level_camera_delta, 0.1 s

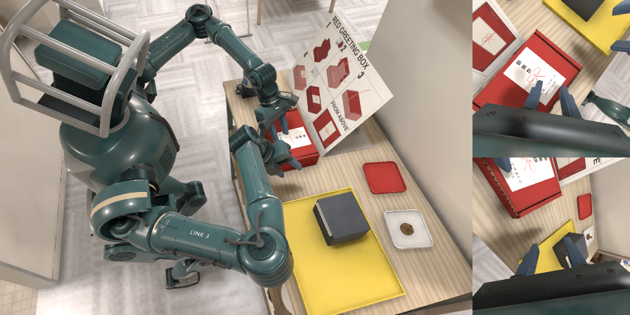R 140 750 436, 63 77 5, 77 -64 4, 50. L 130 781 589, 30 89 -35, -76 0 -65, 34. Base. Camera 878, -2 84 54, 100 2 0

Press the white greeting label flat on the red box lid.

R500500500 L482475513500485500509 B500500500
